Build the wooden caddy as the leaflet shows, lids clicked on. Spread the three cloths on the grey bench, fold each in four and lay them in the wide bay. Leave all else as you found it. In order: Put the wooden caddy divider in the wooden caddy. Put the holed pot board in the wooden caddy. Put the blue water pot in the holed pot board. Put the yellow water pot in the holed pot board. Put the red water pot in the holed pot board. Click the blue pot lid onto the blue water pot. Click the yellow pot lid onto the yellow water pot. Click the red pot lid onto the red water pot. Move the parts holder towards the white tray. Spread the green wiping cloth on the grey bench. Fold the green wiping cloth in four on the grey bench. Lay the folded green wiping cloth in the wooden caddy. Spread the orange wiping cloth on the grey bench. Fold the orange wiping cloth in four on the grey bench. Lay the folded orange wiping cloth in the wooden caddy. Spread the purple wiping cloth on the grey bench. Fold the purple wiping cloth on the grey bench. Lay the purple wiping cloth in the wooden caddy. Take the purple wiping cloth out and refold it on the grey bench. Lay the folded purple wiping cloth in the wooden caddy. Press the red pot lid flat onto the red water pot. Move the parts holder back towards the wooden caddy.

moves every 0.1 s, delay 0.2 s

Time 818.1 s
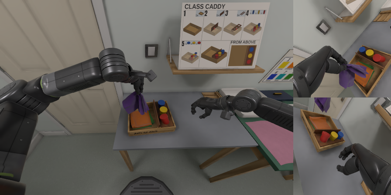C544 R569615337497600504436495576025t515527625i524566625m506567625r490540566l479539560e632559255 L489579346503599510468511406000t514464626i525452625m506449625r490457556l478459551e404555308 E500542

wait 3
B500496500
B500487500
B500475500
B500463500
B500454500
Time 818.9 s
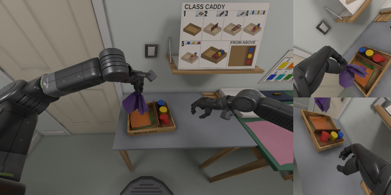C544 R569615337497600504435495576025t515527625i524566625m506567625r490540566l479539560e633559255 L490579346504599510468511406000t514464626i525452625m506449625r490457556l478459551e405555308 E500542

B500448500
B500443500
B500440500
B500441500
B500443500
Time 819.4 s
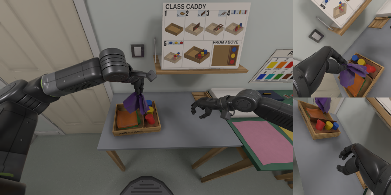C544 R569615337497600504436495576025t515527625i524566625m506567625r490540566l479539560e632559255 L489579346503599510468511406000t514464626i525452625m506449625r490457556l478459551e404555308 E500542

B500448500
B500455500
B500464500
B500475500
B500487500
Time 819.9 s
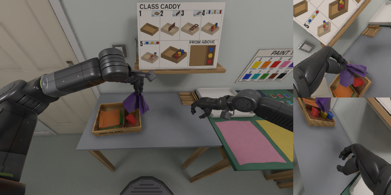C544 R568615337496600504436495576025t515527625i524566625m506567625r490540566l479539560e631559255 L489579346503599510468511406000t514464626i525452625m506449625r490457556l478459551e402555307 E500542

hold
hold
hold
hold
hold
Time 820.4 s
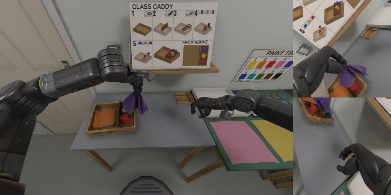C544 R568615337497600504435495576025t515527625i524566625m506567625r490540566l479539560e632559255 L488579346503599510468511406000t514464626i525452625m506449625r490457556l478459551e403555307 E500542

hold
hold
hold
hold
hold
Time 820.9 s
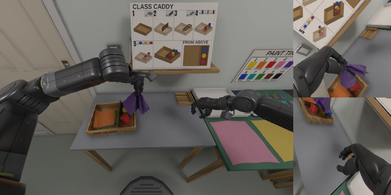C544 R569615337497600504436495576025t515527625i524566625m506567625r490540566l479539560e632559255 L489579346503599510468511406000t514464626i525452625m506449625r490457556l478459551e403555308 E500542

hold
hold
hold
hold
hold
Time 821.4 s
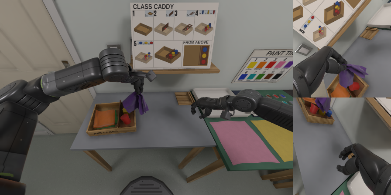C544 R569615337497600504436495576025t515527625i524566625m506567625r490540566l479539560e632559255 L489579346503599510468511406000t514464626i525452625m506449625r490457556l478459551e404555308 E500542

hold
hold
hold
hold
hold
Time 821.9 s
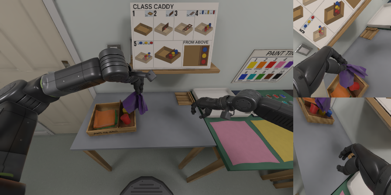C544 R569615337497600504436495576025t515527625i524566625m506567625r490540566l479539560e632559255 L489579346503599510468511406000t514464626i525452625m506449625r490457556l478459551e404555308 E500542

hold
hold
hold
hold
hold
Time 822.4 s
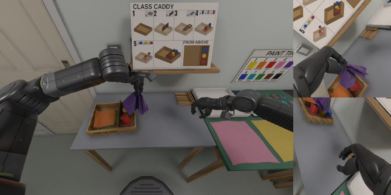C544 R569615337497600504436495576025t515527625i524566625m506567625r490540566l479539560e632559255 L489579346503599510468511406000t514464626i525452625m506449625r490457556l478459551e404555308 E500542

hold
hold
hold
hold
hold
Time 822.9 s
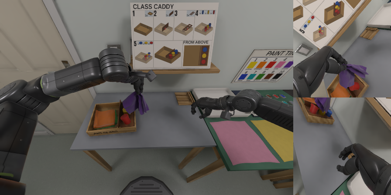C544 R569615337497600504436495576025t515527625i524566625m506567625r490540566l479539560e632559255 L489579346503599510468511406000t514464626i525452625m506449625r490457556l478459551e404555308 E500542

hold
hold
hold
hold
hold
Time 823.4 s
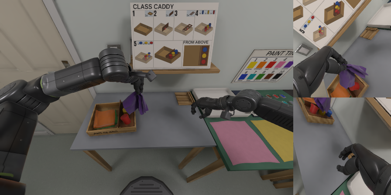C544 R569615337497600504436495576025t515527625i524566625m506567625r490540566l479539560e632559255 L489579346503599510468511406000t514464626i525452625m506449625r490457556l478459551e404555308 E500542

hold
hold
hold
R500500498 L505500496
R501500498 L512501493500499500500
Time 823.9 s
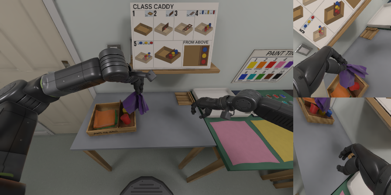C544 R569615337497600504436495576025t515527625i524566625m506567625r490540566l479539560e632559255 L489579346503599510468511406000t514464626i525452625m506449625r490457556l478459551e404555308 E500542

R503501497500499500500 L519502490
R504502497 L522503488500499500500
R503503497500499500500 L523506487499499500500
R503503497500499500500 L523507486499499500500
R503502497500498500500 L520508486499498500500
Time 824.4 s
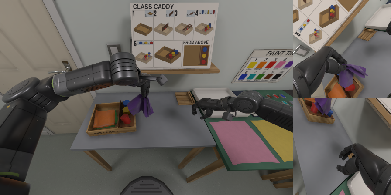C544 R570616336497600504435495576025t515527625i524566625m506567625r490540566l479539560e632559253 L498580342503599510469510405000t514464626i525452625m506449625r490457556l478459551e410555311 E500542

R503502496 L519508485
R503502496500499500500 L516509484499499500500
R503503496500499500500 L515511483499499500500
R503502497 L514512481499499500500e518502504
R503502497500499500500 L513514480499499501500
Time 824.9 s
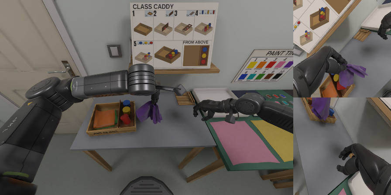C544 R572618335496600504433495574025t515527625i524566625m506567625r490540566l479539560e632559252 L508585334502600508471508405000t514464626i525452625m506449625r490457556l478459551e421557314 E500542

R504502497 L511516478498499501500e517502503
R504503497500498500500 L511518479498499500500e516496502
R503503497 L510519481498499500500e514497502
R503502497 L509520484498499500500e513504502
R503502497500499500500 L508521489498499500500
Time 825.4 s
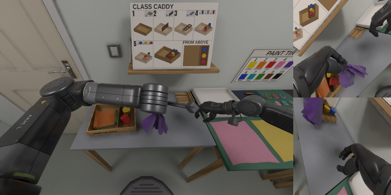C544 R575620334496600504431495572025t515527625i524566625m506567625r490540566l479539560e633559250 L515594324502600506473506404000t514464626i525452625m506449625r490457556l478459551e429558316 E500542

R503502497 L507522495498499501500
R503502497500499499500 L506523499498499501500
R503502497500498499500 L506523501498500500500
R502502497 L504519502498500500500
R501501498 L502514502
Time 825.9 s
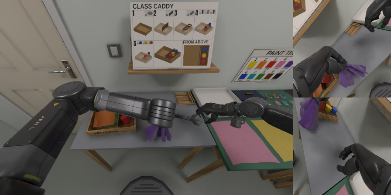C544 R577621332497600504430495571025t515527625i524566625m506567625r490540566l479539560e633559248 L519606321500600502475502403000t514464626i525452625m506449625r490457556l478459551e435562316 E500542

L501507501
L500502500
hold
hold
hold
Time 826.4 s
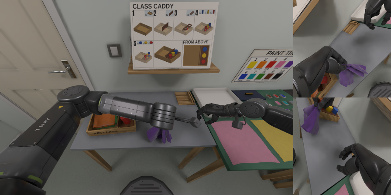C544 R577622332497600504429495570025t515527625i524566625m506567625r490540566l479539560e633559248 L520611321500600500475500403000t514464626i525452625m506449625r490457556l478459551e436566316 E500542

L499501504
L500503509499500500500
L501506515498500500500
L502508518498500500500
L501509520498500501500e501500500
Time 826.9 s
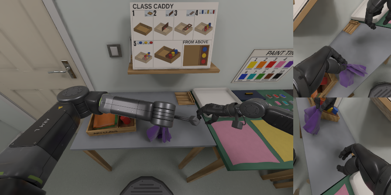C544 R577622332497600504429495570025t515527625i524566625m506567625r490540566l479539560e633559248 L520612324500600499475499403000t514464626i525452625m506449625r490457556l478459551e436567316 E500542

L501509520498500501500
L501508520498500500500
L501510520
L501510520499500500500
L501510519
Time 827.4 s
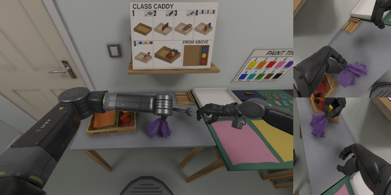C544 R577622332497600504429495570025t515527625i524566625m506567625r490540566l479539560e633559248 L522617334499600495475495403000t514464626i525452625m506449625r490457556l478459551e436568315 E500542

L502511519
L501511519
L501511518
L501510518500500500500e506501500
L501511518
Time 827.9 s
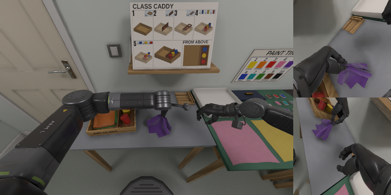C544 R577622332497600504429495570025t515527625i524566625m506567625r490540566l479539560e633559248 L523623345498600494475494403000t514464626i525452625m506449625r490457556l478459551e437571315 E500542

L501511518
L501512518
L501511518
L501511518
L501511518502500499500
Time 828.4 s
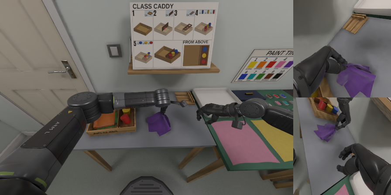C544 R577622332497600504429495570025t515527625i524566625m506567625r490540566l479539560e633559248 L524629354498600493475493404000t514464626i525452625m506449625r490457556l478459551e441572314 E500542

L500512517
L501512517502500499500
L501512517503500499500
L501512517503500499500
L501512517503500499500
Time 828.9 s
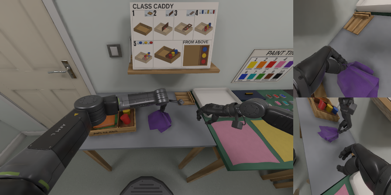C544 R577622332497600504429495570025t515527625i524566625m506567625r490540566l479539560e633559248 L525637364499600496474495403000t514464626i525452625m506449625r490457556l478459551e445576313 E500542

L501512517e514502498
L500512517502500499500
L501511516
L500510513
L500506508501500500500
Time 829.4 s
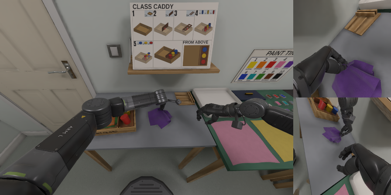C544 R577622332497600504429495570025t515527625i524566625m506567625r490540566l479539560e633559248 L526644374500600499474499403000t514464626i525452625m506449625r490457556l478459551e451578312 E500542

L499503504
hold
hold
hold
hold
L499498499t502483494i497504498m500504497r499501501
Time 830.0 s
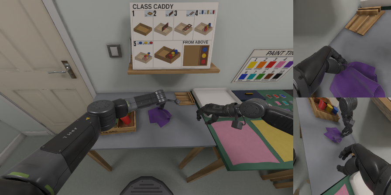C544 R577622332497600504429495570025t515527625i524566625m506567625r490540566l479539560e633559248 L526647377500600500474500403000t514464626i525452625m506449625r490457556l478459551e455580311 E500542

Lt502494497i499496500m500497499r500502504l501501503
L499497498t501504499i500487502m500489500r500502508l501502507
Lt502508499i500485501m500488500r500502508
L499497498t502509500i500483500m500490501l500501504
L499497498t500505500i500489499m500496500r500500502
L499495498i500497499m500499500r500500501l500500502
L500494499r500500501l500500501
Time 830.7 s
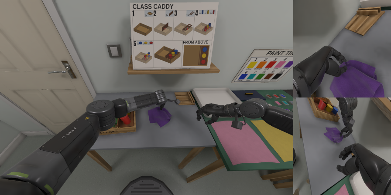C544 R577622332497600504429495570025t515527625i524566625m506567625r490540566l479539560e633559248 L526646377500600500474500403018t515470624i524438626m506436625r490460565l479461558e454580311 E500542

L500495499
hold
hold
hold
L498494499
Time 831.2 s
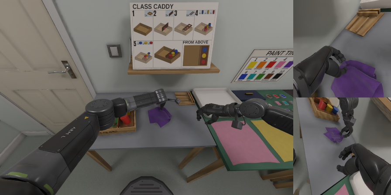C544 R577622332497600504429495570025t515527625i524566625m506567625r490540566l479539560e633559248 L526645377500600500474500403022t515472624i524435626m506435625r490460566l478461560e454579311 E500542

L498488498
L498483498
L497482497
L494484495500498500500
L493486492500495500500
L491488489500494500500
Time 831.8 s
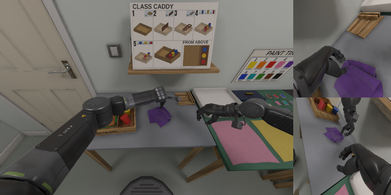C544 R577622332497600504429495570025t515527625i524566625m506567625r490540566l479539560e633559248 L526640376500600500474500403022t515472624i524435626m506435625r490460566l478461560e451577313 E500542

L489489486500494500500
L487491483500494500500e484494502
L486493482500494500500
L485495482500494500500
L486498482500494500500
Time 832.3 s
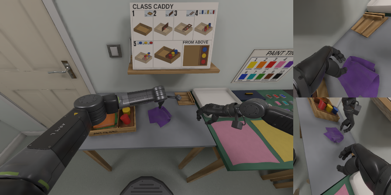C544 R577622332497600504429495570025t515527625i524566625m506567625r490540566l479539560e633559248 L521634370500600500484500401022t515472624i524435626m506435625r490460566l478461560e444575314 E500542

L487500482500494500500
L486503482499495500500
L486505482499495500500
L485506483500495500500
L487507483500495500500
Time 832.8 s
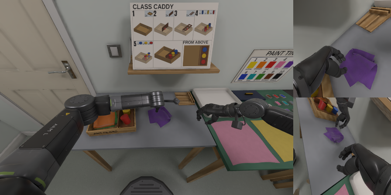C544 R577623332497600504429495570025t515527625i524566625m506567625r490540566l479539560e633559248 L514633361501600501494501400022t515472624i524435626m506435625r490460566l478461560e436575314 E500542

L488508485500495500500
L491509488500495501500e498503499
L493511492500495501500
L496514494
L497516496
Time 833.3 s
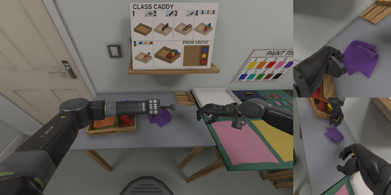C544 R577622332497600504429495570025t515527625i524566625m506567625r490540566l479539560e633559248 L508638354500600501503501400022t515472624i524435626m506435625r490460566l478461560e431578312 E500542

L498514498
L499510499
L499506499
hold
hold
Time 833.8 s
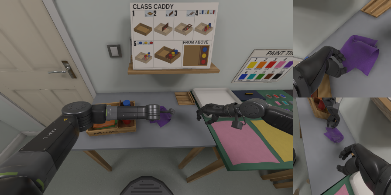C544 R577622332497600504429495570025t515527625i524566625m506567625r490540566l479539560e633559248 L507645352500600501506501400022t515472624i524435626m506435625r490460566l478461560e432582311 E500542

hold
L499500499
L499502500
L499503500500500499500
L500503500
hold
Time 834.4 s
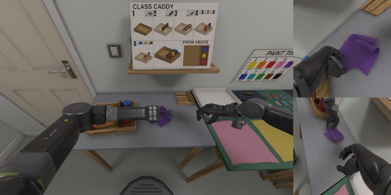C544 R577622332497600504429495570025t515527625i524566625m506567625r490540566l479539560e633559248 L507646353500600501506501400022t515472624i524435626m506435625r490460566l478461560e432583311 E500542

hold
L499499499
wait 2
L499500500
L499502500
L499504499
L499504499
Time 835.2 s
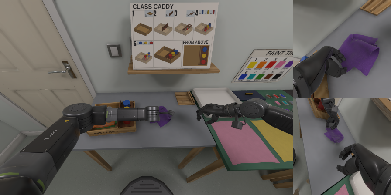C544 R577622332497600504429495570025t515527625i524566625m506567625r490540566l479539560e633559248 L507647353500600500506500400022t515472624i524435626m506435625r490460566l478461560e432584310 E500542

L499504499
L499504499
hold
L499502499
hold
